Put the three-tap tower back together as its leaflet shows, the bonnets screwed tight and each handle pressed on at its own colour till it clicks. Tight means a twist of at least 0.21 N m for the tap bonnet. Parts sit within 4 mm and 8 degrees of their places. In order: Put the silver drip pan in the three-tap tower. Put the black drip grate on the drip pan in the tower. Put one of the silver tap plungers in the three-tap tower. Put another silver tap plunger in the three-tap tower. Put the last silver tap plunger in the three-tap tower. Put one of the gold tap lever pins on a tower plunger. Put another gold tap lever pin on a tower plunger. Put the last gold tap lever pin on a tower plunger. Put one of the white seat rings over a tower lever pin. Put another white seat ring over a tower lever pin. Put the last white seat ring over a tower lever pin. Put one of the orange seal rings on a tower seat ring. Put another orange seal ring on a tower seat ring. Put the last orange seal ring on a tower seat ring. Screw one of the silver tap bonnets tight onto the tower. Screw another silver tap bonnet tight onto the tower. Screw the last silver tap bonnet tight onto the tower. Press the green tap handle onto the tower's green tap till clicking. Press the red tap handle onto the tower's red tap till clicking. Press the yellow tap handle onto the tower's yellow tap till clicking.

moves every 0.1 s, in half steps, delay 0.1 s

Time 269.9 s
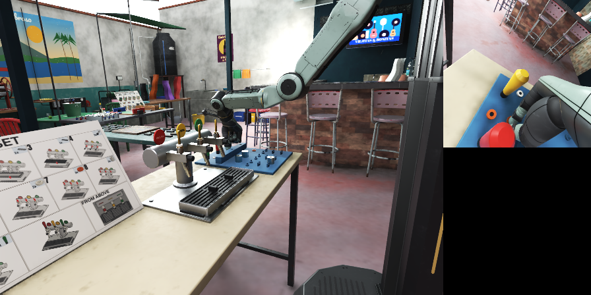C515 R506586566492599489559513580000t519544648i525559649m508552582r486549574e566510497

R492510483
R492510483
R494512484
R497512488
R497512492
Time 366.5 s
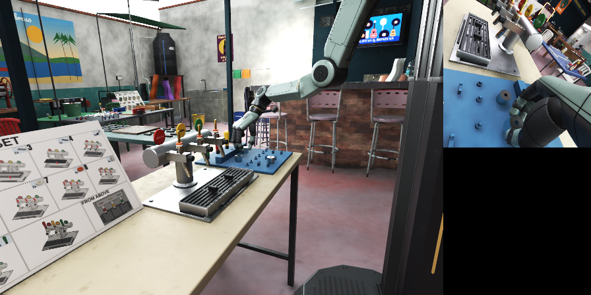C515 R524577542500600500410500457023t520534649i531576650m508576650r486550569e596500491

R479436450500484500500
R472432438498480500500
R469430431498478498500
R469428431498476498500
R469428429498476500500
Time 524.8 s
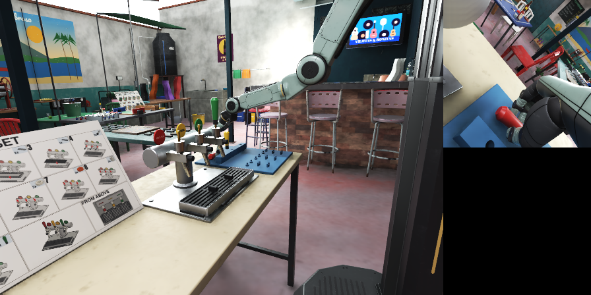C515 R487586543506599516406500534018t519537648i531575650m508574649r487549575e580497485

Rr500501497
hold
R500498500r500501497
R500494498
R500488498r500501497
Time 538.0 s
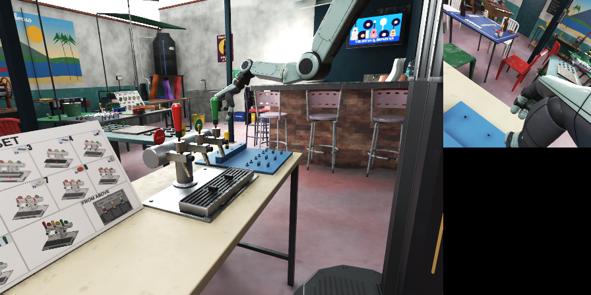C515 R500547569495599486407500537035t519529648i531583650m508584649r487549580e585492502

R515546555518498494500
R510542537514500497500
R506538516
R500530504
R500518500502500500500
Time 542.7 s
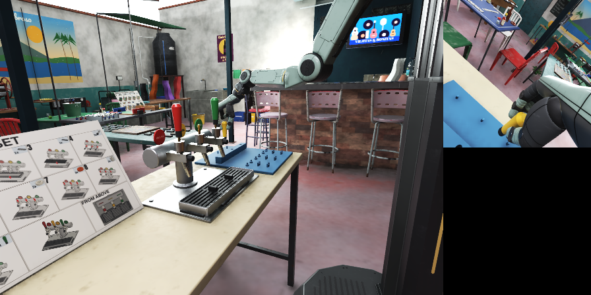C515 R501557569500600501407499536016t520537648i531571649m508575649r486551568e587495497

R481446409498498500500
R483448409
R483448411
R481446409
R479446410
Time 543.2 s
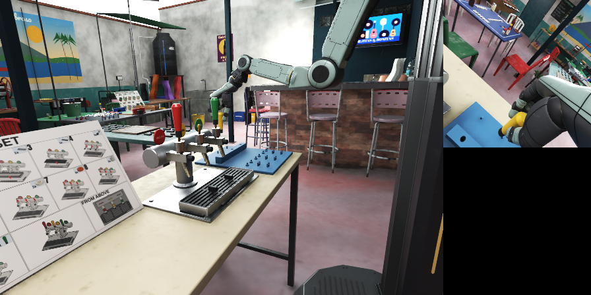C515 R496543544499600501406499535016t520538648i531571650m508575650r486551568e591501483

R481448411
R481448411500498500500
R481446411
R481448409
R477450410
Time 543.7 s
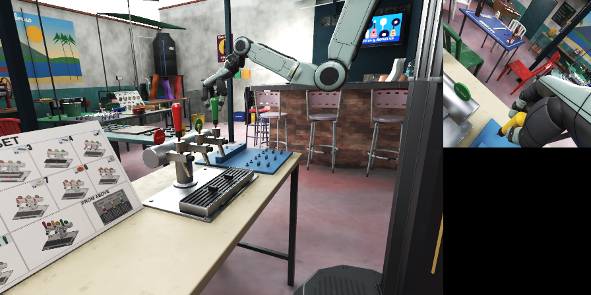C515 R491528520499600501406498535016t520538648i531571650m508575650r486551568e592502475

R471452410
R465458413
R461464413498500498500
R463470411
R469476407498500500500
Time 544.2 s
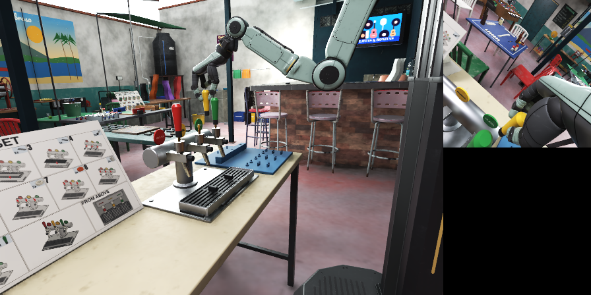C515 R483516496499600501406499535016t520538648i531571650m508575650r486551568e586501470

R482482403
R496488402
R503494407
R504498417
R504502437
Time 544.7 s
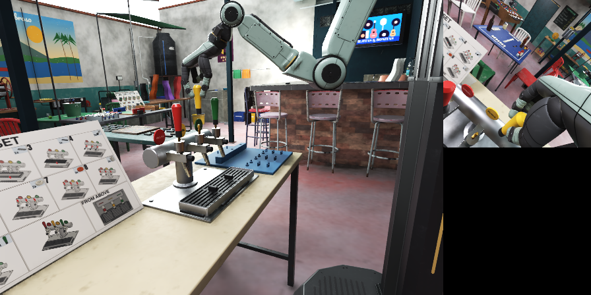C515 R479511470499600501406499535016t520538648i531571650m508575650r486551568e582500462

R502504460
R502504482
Rt502518495i498491497
Rt502514496i499493497m500492496
Rm500492497
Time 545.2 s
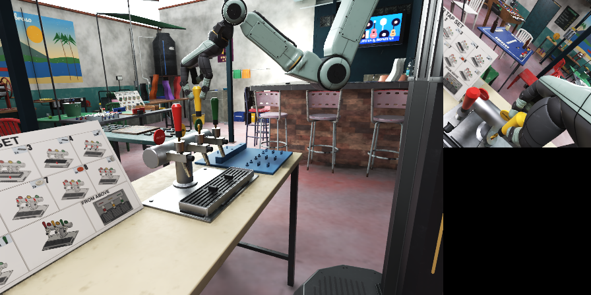C515 R480512460499600501406499535016t520538648i531571650m508575650r486551568e583501459

R498500500i499493498
R498506498
R498514498
R500520498
R500520500
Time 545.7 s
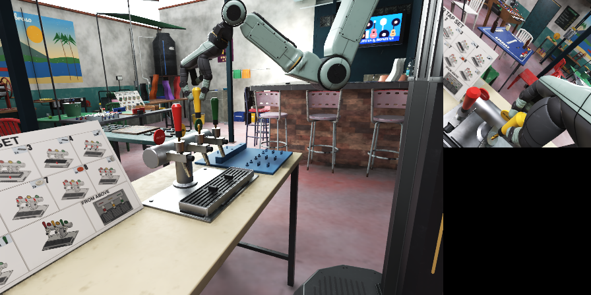C515 R480514459499600500406499535017t520537648i531571650m508575650r486551568e584501459

R500516500
R500512500502502500500
R500508500
R500504500500500500500
hold
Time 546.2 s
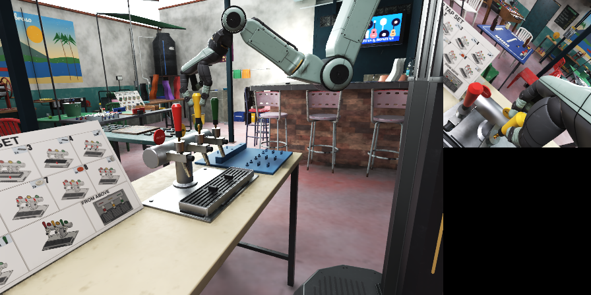C515 R480518459500600501407499536017t520537648i531571650m508575650r486551568e585501459

hold
hold
R502500500
R502502500
R502506500
R500510500
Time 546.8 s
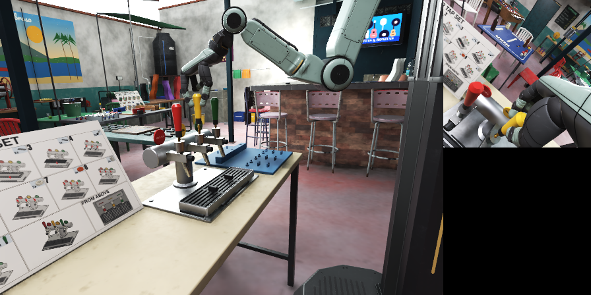C515 R480518459499600501407499536017t520537648i531571650m508575650r486551568e586501459

R500512500
R500510500
R500510500
R500510500
R500510500
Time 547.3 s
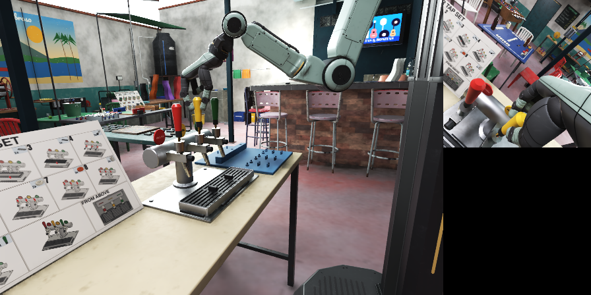C515 R480521459500600501407499536017t520537648i531571650m508575650r486551568e587502459

R502512500
R502512500
R500510500
Rt502516495i498492497m500490496
Rt502519494i498490496m499489495
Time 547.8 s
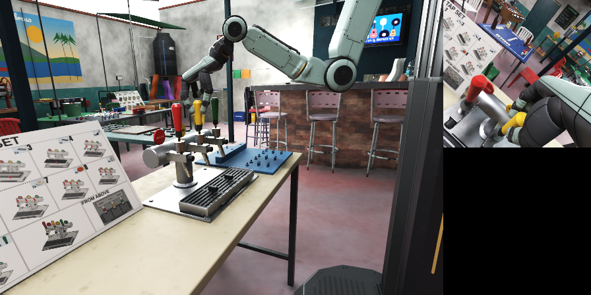C515 R480523460499600501407499536017t520537648i531571650m508575650r486551568e588502459

Rt502521493i498489496m499488495
hold
R502502500i498490497
R500496500
R500492500
Rt502515495i498492497m500491496
Rt502516495m500490496
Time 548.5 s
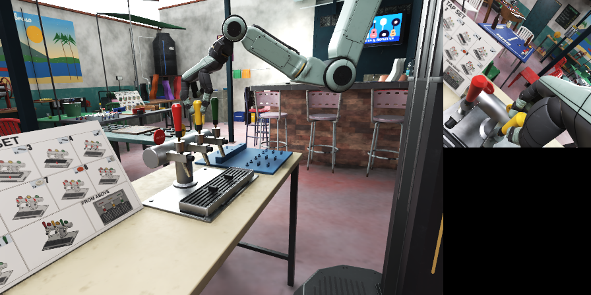C515 R480523459500600501407500536016t520538648i531571650m508575650r486551568e588502459

Rt503518495i498491497m500489496
Rt503521493i498490496m500488495
R502498500
hold
R502498500
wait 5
Rt502516495i498492497m499490496
Rt501506498i499497499m500496498
Rt500499500i500501500m501500500
Rm500501500
hold
R500500500t500499500i500501500m500501500
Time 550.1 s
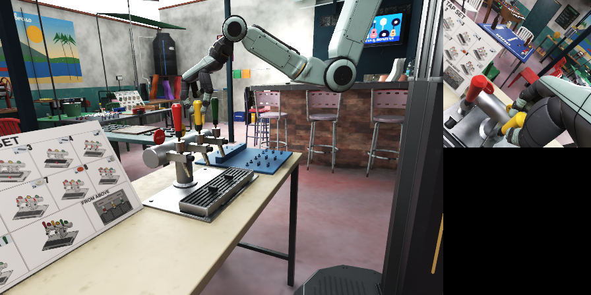C515 R480523460499600501407499536020t520536648i531573650m508577650r486551568e588502459

Rt500498500i500502500m500502500
Rt500493500i500508500m500506500r500499503
Rt500492500i500510500m500508500r500499506
Rt500495500m500505500r501499506
Rr501499507
Rr500499506
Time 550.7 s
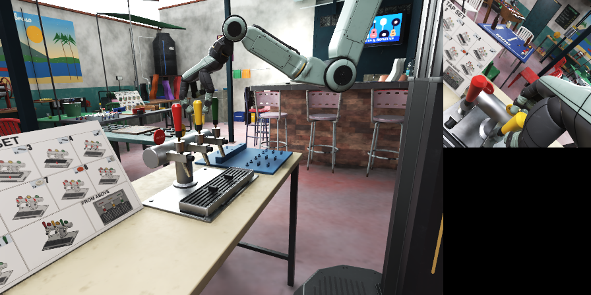C515 R480523460499600501407499536037t520528648i531583650m508584650r486550573e588502459

Rr500499504
Ri499500500r500499502
hold
hold
R500484500
R502466498
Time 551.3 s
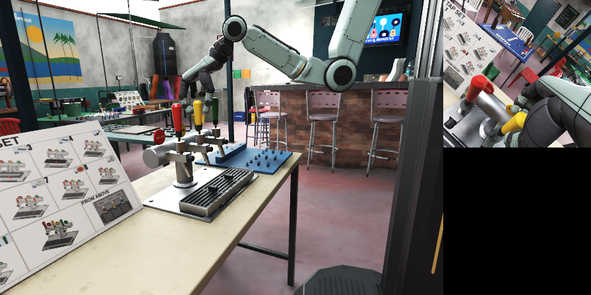C515 R480523460499600501407499536037t520528648i530584650m508584650r487548579e588502459

R504454498
R510448495
R523444486
R536442478
R551442471
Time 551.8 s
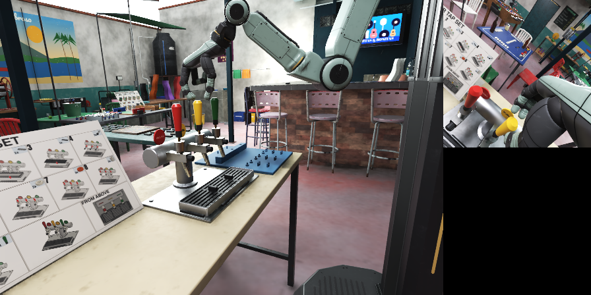C515 R483511458499600501407499536037t520528648i530584650m508584650r487548579e585501458

R559444468
R555452470
R544462476
R525480485
hold
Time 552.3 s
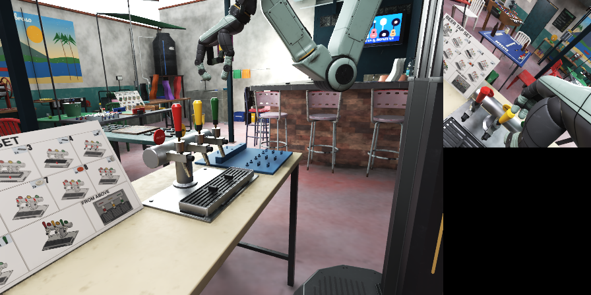C515 R496497450498600501407498536037t520528648i530584650m508584650r487548579e586501455

hold
hold
hold
R502500500
hold
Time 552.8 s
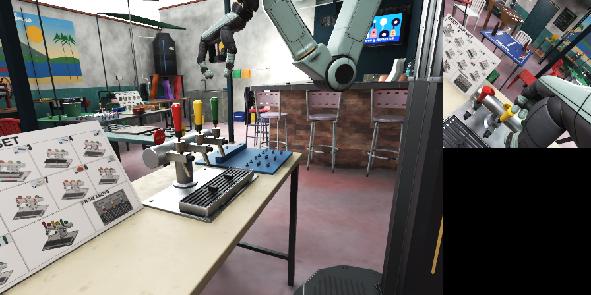C515 R497496450499600501407499536037t520528648i530584650m508584650r487548579e586501455

R502500502
R502500502
hold
hold
hold
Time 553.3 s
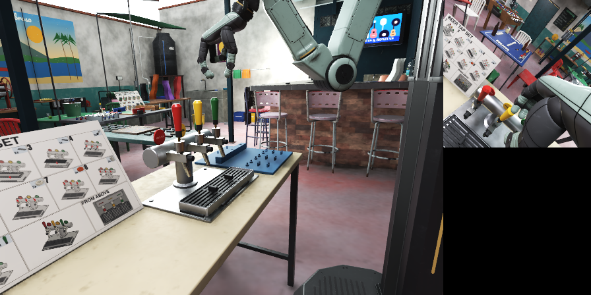C515 R498496450499600501407499536037t520528648i530584650m508584650r487548579e586501455

hold
hold
hold
hold
hold
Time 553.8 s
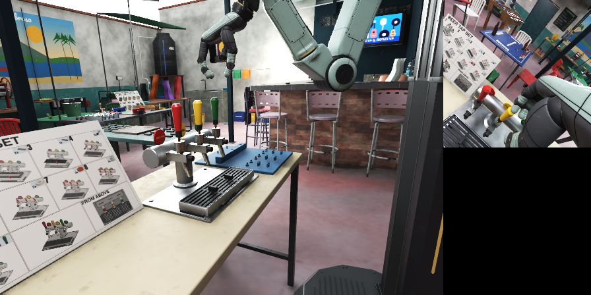C515 R498496450500600501407499536037t520528648i530584650m508584650r487548579e586501455

done
